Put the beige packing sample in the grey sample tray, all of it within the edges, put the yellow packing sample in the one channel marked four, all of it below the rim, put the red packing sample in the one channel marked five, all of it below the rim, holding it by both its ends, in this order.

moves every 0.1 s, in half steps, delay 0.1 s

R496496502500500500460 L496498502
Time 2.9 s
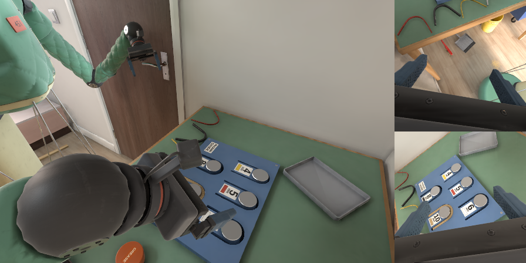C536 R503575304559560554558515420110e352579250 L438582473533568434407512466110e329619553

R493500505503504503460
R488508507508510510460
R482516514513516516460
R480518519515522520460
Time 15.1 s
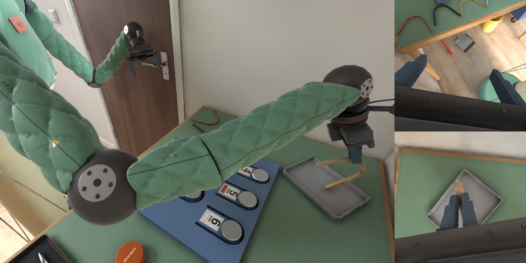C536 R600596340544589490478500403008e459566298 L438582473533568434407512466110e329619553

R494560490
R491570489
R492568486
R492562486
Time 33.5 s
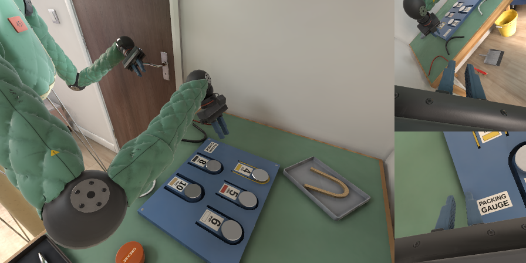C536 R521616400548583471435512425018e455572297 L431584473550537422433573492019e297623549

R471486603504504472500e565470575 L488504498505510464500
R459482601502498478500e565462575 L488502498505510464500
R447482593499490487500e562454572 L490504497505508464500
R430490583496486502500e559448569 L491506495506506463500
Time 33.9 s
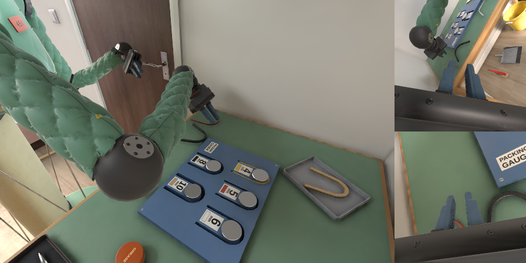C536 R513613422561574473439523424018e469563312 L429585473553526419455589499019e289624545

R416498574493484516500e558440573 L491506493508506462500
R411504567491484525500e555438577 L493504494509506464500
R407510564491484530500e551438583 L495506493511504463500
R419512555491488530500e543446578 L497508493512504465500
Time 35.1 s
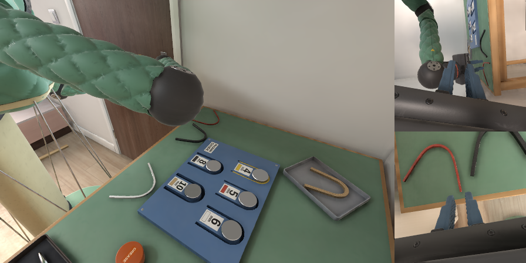C536 R486616443544586474449500414018e484545336 L430591468560508420522594525019e279629531

hold
L498496501
hold
L497496499
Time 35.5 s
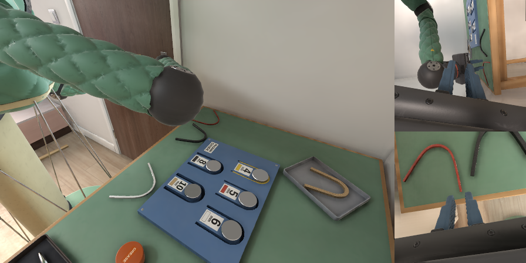C536 R486616443544586474449500414018e484545336 L430591468560508420522594526019e279629531

R499498498 L497494499
hold
R499496498
R499496498 L497498499
hold
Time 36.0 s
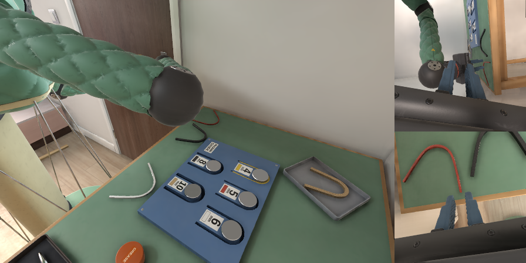C536 R486616442544586474449500414018e484545336 L430590468560508420522594525019e279629531

R503502497
R511510491
R522522485
R531532481
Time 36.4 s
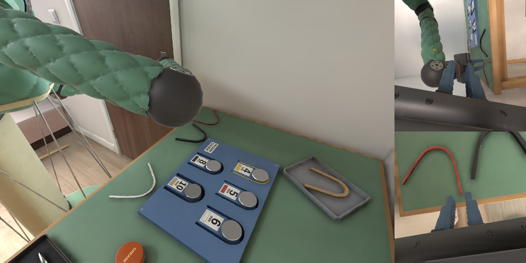C536 R489619441544586474449500414018e484546334 L430590468560508420522594525019e279629531

R527534482
R517530489
R507520495
R499508498
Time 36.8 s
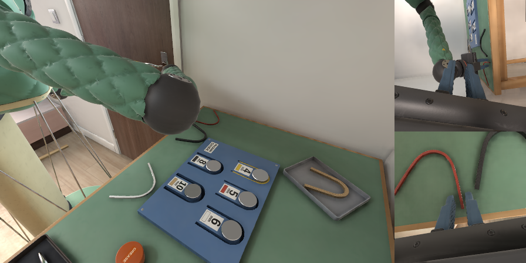C536 R494626438544586474449500414018e482548332 L430590468560508421522594526019e279629531

hold
hold
R499498498500498500481
hold
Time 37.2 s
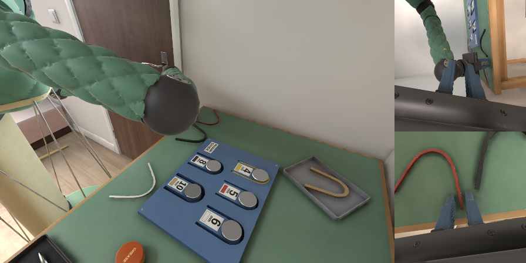C536 R493626438545586474449500414019e482548331 L430590468560508420522594525019e279629531

R499498498500500500500
hold
hold
hold
R499486498503498501500 L511508489506498493500
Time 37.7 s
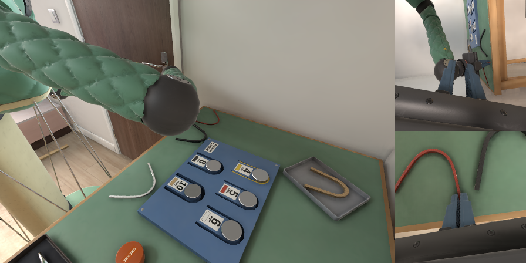C536 R494626438544586474449500414003e482548331 L430590468560508420522594525019e279629531

R498470496 L526518479513496484500
R496448491507494501500e502472478 L536524472519492479500
R494432485509492501500e500462463 L542530470523490478500
R491432473510492503500 L543532467528490478500
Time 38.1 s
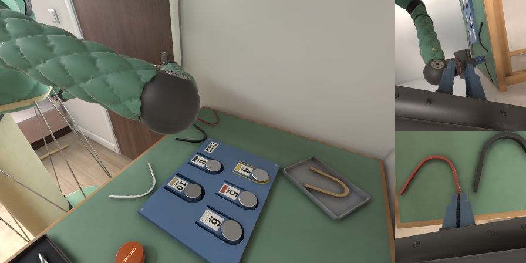C536 R493616436545587480453504412003e482542325 L437596463565509425533586539019e284633525

R486444460510490503500 L542530470528490478500
R479464439510490503500 L541526474528490480500
R474482422510492503500 L538524476532490483500
R471492414512492502500e450480393 L537524479533490486500
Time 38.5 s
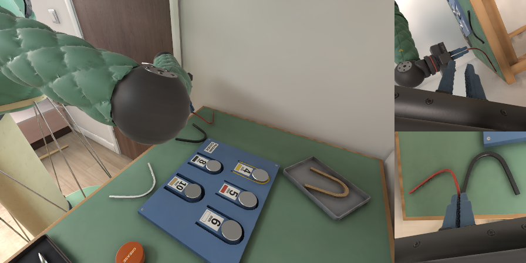C536 R490608424544589489459509409003e476537307 L447602457572514432541570559019e291636520

R471496414512490502500e443476394 L535520481534490488500
R477506429510490503500e448480409 L534516484535492490500
R485518452510490503500 L532514489534494494500
R497534482510490503500 L533512491535496501500
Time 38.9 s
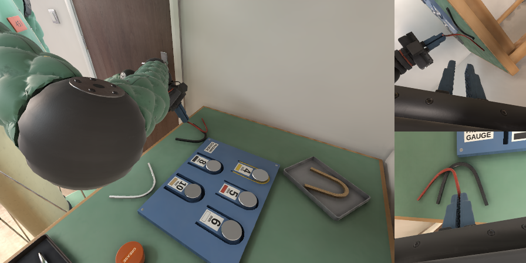C536 R485610409543590500465516408003e465533287 L455607453577525441542549576019e298638514

R504544505510492503500 L534506494536498503500
R508538514507494501500 L536504494535500507500
R505524513504496500500 L538502493536502509500e589502496
R500510504 L540500492533506512500e599496505
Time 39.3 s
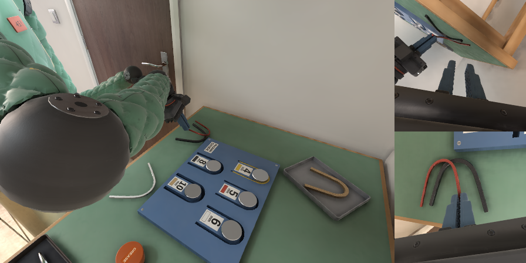C536 R487619410542591507470521407003e463536285 L463609451576543451540529587019e313639512

L543500489532510515500
L550498486532512515500
L555500486530514516500
L562502483528516516500
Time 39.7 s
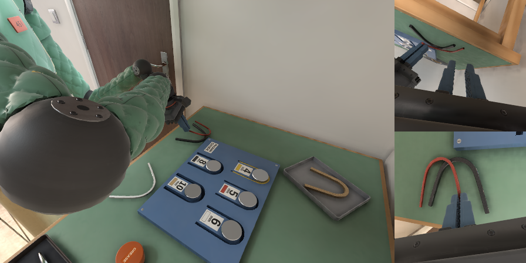C536 R487619410542591507470521407003e463536285 L475609448566562457546513588019e337635516

L565504480527518517500
L572504475527522517500
L572504475524522516500
L567502475519522514500
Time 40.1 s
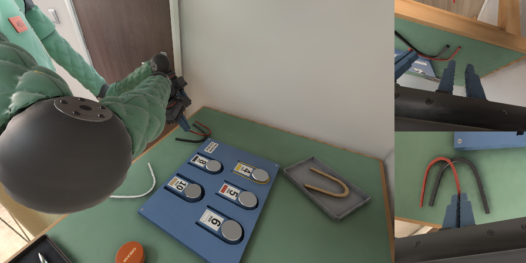C536 R487619410542591507470521407003e463536285 L491611443551577462558502582019e364626518

L553504481513518510500
L530500488509510505500
hold
R496496502 L496496502
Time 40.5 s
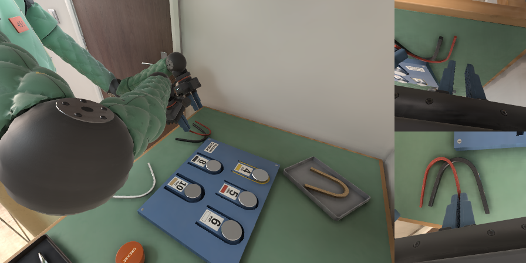C536 R487619410542591507470521407003e463536285 L498612440544582463564500577019e375620517

hold
hold
hold
R499498503 L498498501
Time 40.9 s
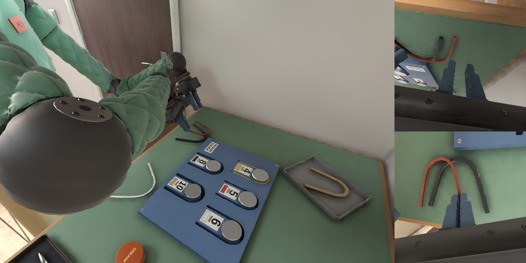C536 R487619410542591507470521407003e463536285 L498612440544582463564500577019e375620517

hold
R497496503 L496498502
hold
hold
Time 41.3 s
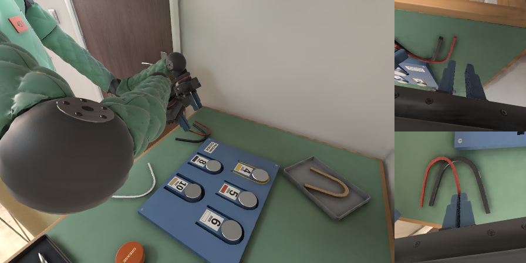C536 R487619410542591507470521407003e463536286 L498612440544582463564500577019e375621517

hold
L498510494
L495526487
L493542477
L492548475e485516474
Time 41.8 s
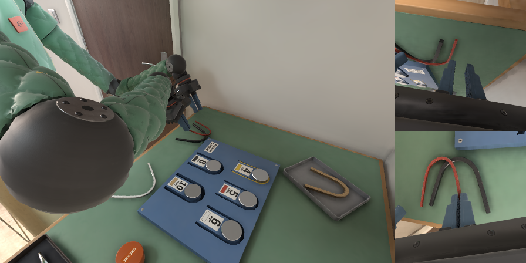C536 R487619410542591507470521407003e463536285 L498617438544582463564500577019e373622515

L494542481499500498500
L496532491
L499516498
L500506500
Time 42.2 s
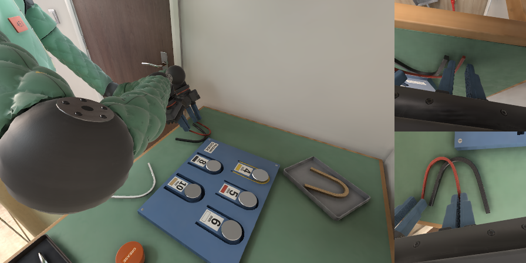C536 R487619410542591507470521407003e463536286 L497626434544582463564500577019e370625513

hold
L498498501500500500482
R498498501
hold
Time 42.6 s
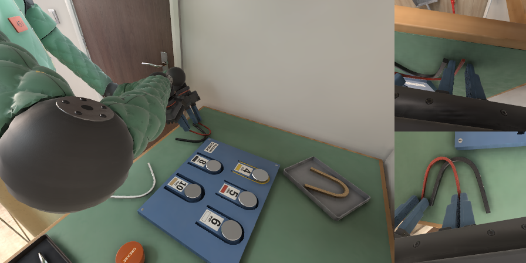C536 R487619410542591507470521407003e463536286 L497626434544582463564500577005e370625513

hold
hold
hold
Le511490511
Le521476537
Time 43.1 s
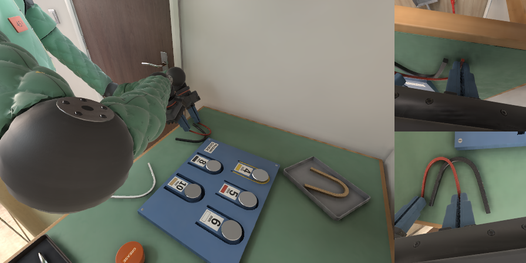C536 R487619410542591507470521407003e463536286 L497626434544582463564500577004e370624514

Le532464556
Le533458560
Le535454559
Le536452557
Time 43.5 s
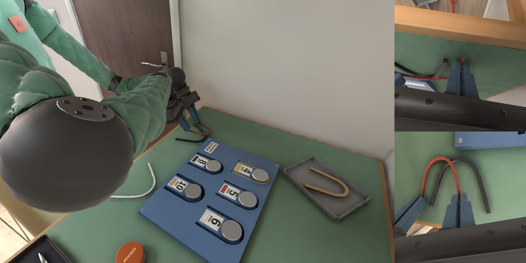C536 R487619411542591507470521407003e463536286 L498626434545582463564500577004e376616527

Le536452552
Le535450548
Le536446546
Le537444543
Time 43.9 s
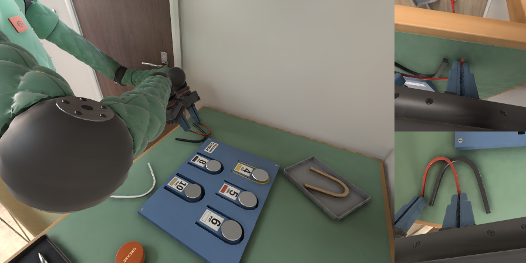C536 R487619410542591507470521407003e463536286 L497626433544582463564500577004e381607537

L501498502
hold
hold
hold
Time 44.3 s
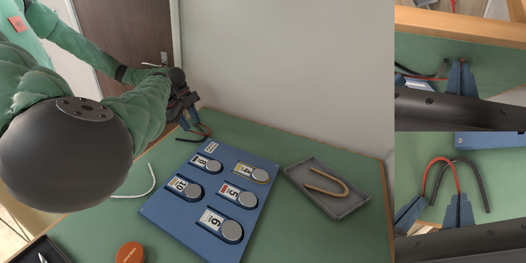C536 R487619410542591507470521407003e463536286 L497626434544582463564500577004e381607537

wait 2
Le493518477
Le482538456
Le477546444
Le476546441
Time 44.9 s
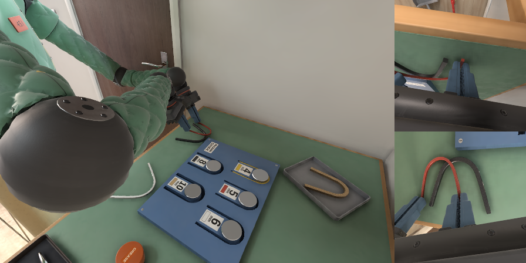C536 R487619411542591507470521407003e463536286 L498626434544582463564500576004e378613530

L497496499e477542438
Le479536439
hold
hold
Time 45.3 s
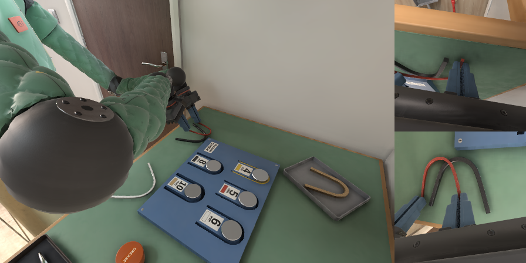C536 R487619410542591507470521407003e463536286 L497626434544582463564500576004e373620520

hold
hold
hold
hold
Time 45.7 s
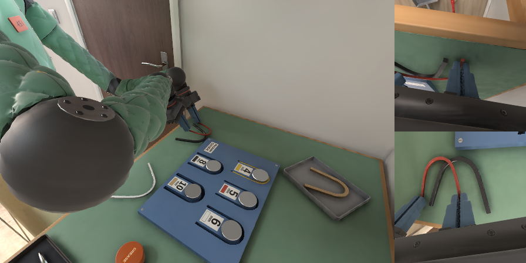C536 R487619411542591507470521407003e463536286 L498626434544582463564500577004e373620520

R498490496 L497486497497498499500
R497484493502502499500 L497470493494498500500
R496474484504506500500 L495450483491496499500
R496466474506508500500 L495434472488496498500
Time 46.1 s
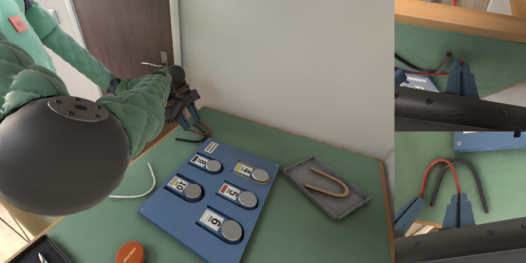C536 R487616408542591508468522408003e461535283 L497620432545580461563503578004e374620519

R494458455506508500500 L494430455487496499500
R494454438506508500500 L494434438485494500500
R493456421506508500500 L493444419485494500500
R492462412506508500500 L491458409485494500500
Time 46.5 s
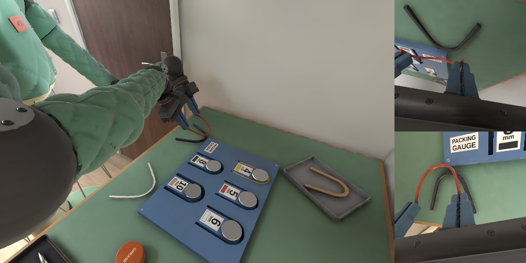C536 R486608395543590510462527411003e450528269 L497607418547575454560511579004e378621509

R492474406506508500500 L489474401485494500500
R493486403506508500500 L489486399485494500500
R492496402507508501500 L491492398484494498500e498516412
R493498399507508501500 L492496395482494499500
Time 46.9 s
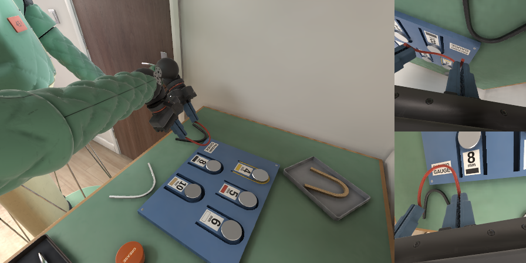C536 R485605374543590512457532415003e430518252 L495604396549570448556521580004e379624492

R493498399506508500500 L490498396485494500500
R493500399506508500500 L490498396485494500500
R493500403504508500500 L489498401485494500500e516492455
R492498412504508500500e419466466 L491498409487494499500e523488471
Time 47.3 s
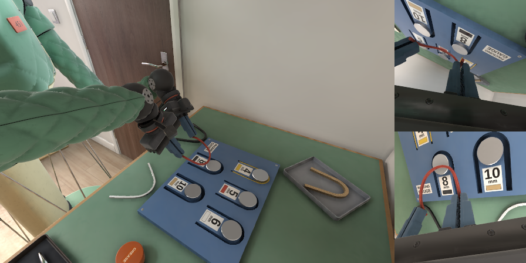C536 R484605352544589513452536420003e409508241 L493604373551564442552530580004e378625477

R494498438504506500500 L493498436488496498500e524486486
R496498458 L495496457491498499500e526484500
R497498482500502500500 L498496484e522484506
L497498497e513492501
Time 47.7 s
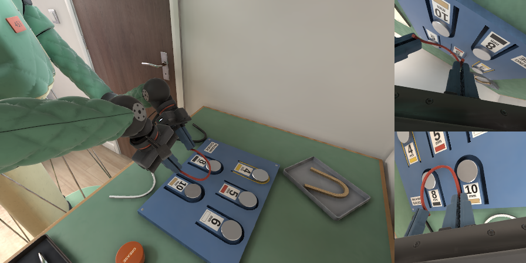C536 R483605342544589514450537422003e399504237 L493604363553560440551534579004e382623477

hold
hold
R496496500 L498494501
hold
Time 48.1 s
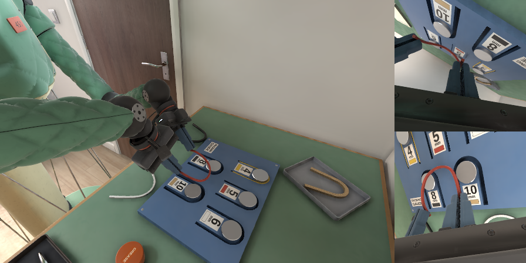C536 R483605342544589514449537422003e399504237 L493604363553560440551534579004e382623477

L496494502
R496496502
hold
L498496501
hold
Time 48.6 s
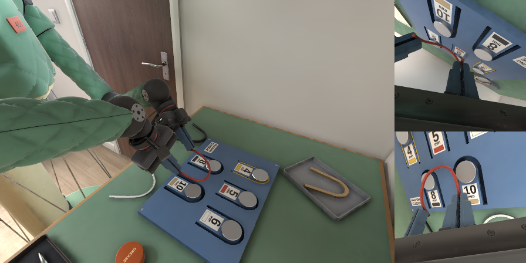C536 R483605342544589514450537422003e399504237 L493604363553560440551534579004e382623477

hold
Le516488507
Le533476532
Le545468546
Le549464551
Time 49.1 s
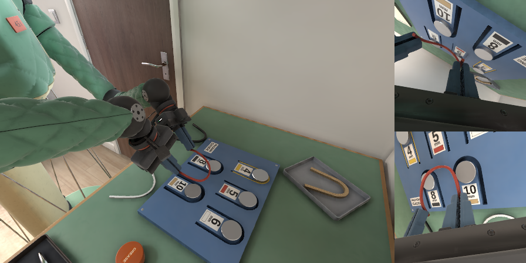C536 R483605342544589514449537422003e399504237 L493604363553560440551534579004e387619484

L496496502e549460547
Le549456547
Le551452544
Le549450540
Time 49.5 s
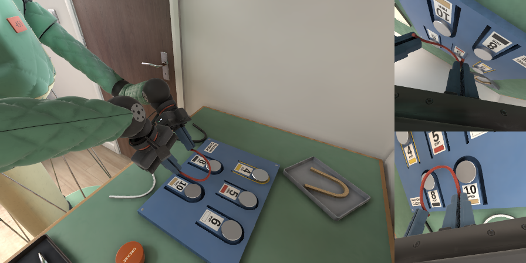C536 R483605342544589514450537422003e398504237 L493604363553560440551534579004e397611495

Le547450537
Le537460526
hold
hold
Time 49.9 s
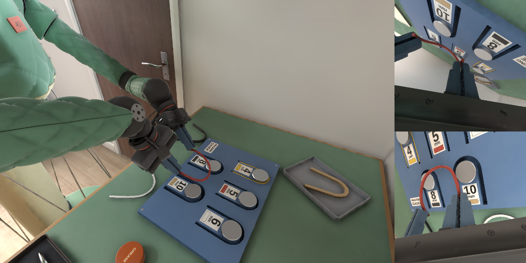C536 R483605342544589514450537422003e398504237 L493604363553560440551534579004e403604502

R498496501 L498496501
R507498497 L507498497
R522500491502500499500 L519500492498500501500
R542502481 L533502484499500503500
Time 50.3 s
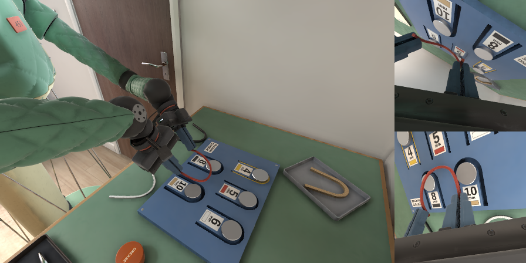C536 R486605341544589514450537422003e399504237 L495604362552560439551535579004e404603501

R558502474504500498500 L547502478500502504500
R570504469 L556502473498502505500
R575504467503500497500 L560504473496500506500
R575504467503500497500 L560504471497500503500e536468451
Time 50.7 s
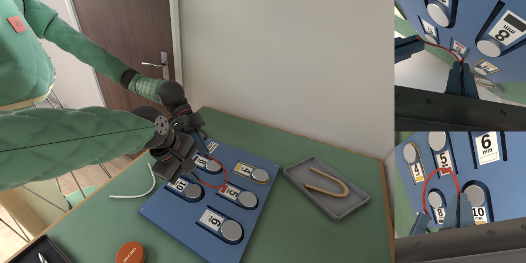C536 R501607334544588516450540423003e402505238 L507606356549561438550538578004e410598493

R575502467504500498500 L560502473497502503500
R573500468 L557502475497502503500
R564502472501498497500 L551502477497500503500
R547500478501500497500 L538500482499500503500
